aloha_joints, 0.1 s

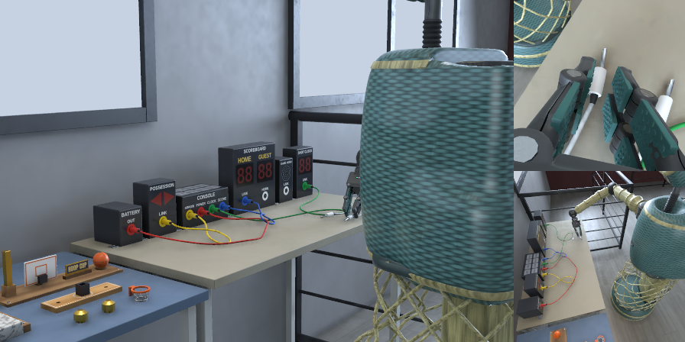R joints 90 72 68 95 137 73 -104, 628 -403 33, -26 68 -69, 94 35 0, 21. Torso joints 619. Base. Camera -850 1317 515, 74 -65 -15, -66 -75 0
[1.568, 1.253, 1.190, 1.660, 2.395, 1.274, -1.814, 0.18, 0.619, 0.000, 0.000, 0.000]

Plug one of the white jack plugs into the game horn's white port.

[1.569, 1.257, 1.187, 1.692, 2.389, 1.252, -1.796, 0.18, 0.619, 0.000, 0.000, 0.000]
